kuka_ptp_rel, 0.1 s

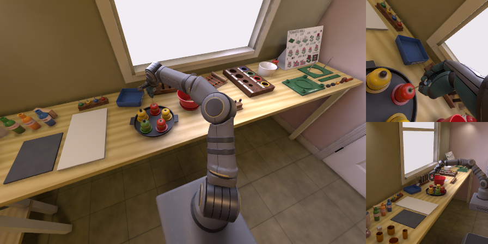R joints -149 -47 -116 72 -57 51 27, 638 75 141, 0 0 -100, 99 13 0, 9, tips 13 29 103, 20 52 105, 5 50 104. Torso joints 494. Base. Camera 13 131 613, 61 -24 -76, -36 -93 0

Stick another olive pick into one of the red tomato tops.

PTP_REL {A1 0.96, A2 -0.50, A3 0.48, A4 0.43, A5 0.54, A6 -0.77, A7 -0.28}
GRIP(0.0)
